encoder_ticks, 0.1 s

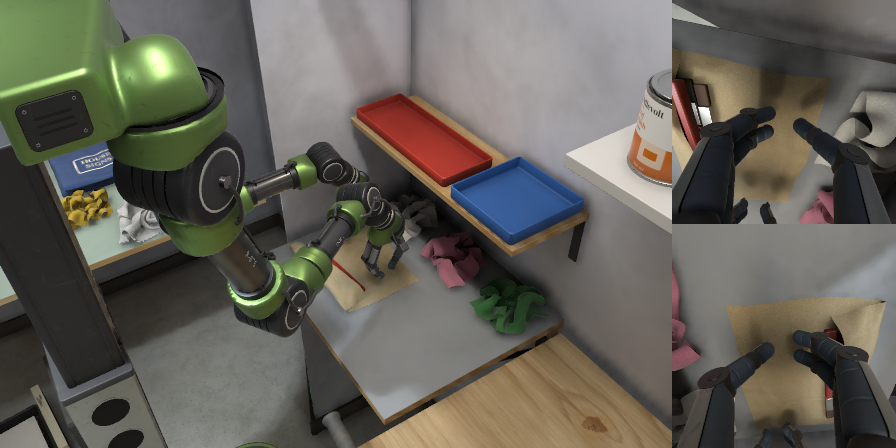R joints -33 14 78 -21 -60 -143, 535 34 946, -5 0 -100, -100 -2 5, 20, tips 0 -19 145, 12 18 147, -12 18 146. L joints -3 4 90 -6 -54 -171, 558 205 944, 0 0 -100, 100 7 0, 20, tips 0 19 145, 12 -18 147, -12 -18 147. Torso joints 816. Base. Camera -50 -884 1997, 35 68 -64, 86 -50 -7
1675,2202,2935,1805,1363,420,20,0,-19,145,12,18,147,-12,18,146,2013,2091,3067,1983,1438,101,20,0,19,145,12,-18,147,-12,-18,147,816,0,0,2048

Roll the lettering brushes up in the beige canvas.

1681,2235,2880,1787,1400,437,20,0,-19,145,12,17,147,-12,18,146,2015,2114,3032,1983,1449,101,20,0,19,146,12,-18,147,-12,-19,147,816,0,0,2048
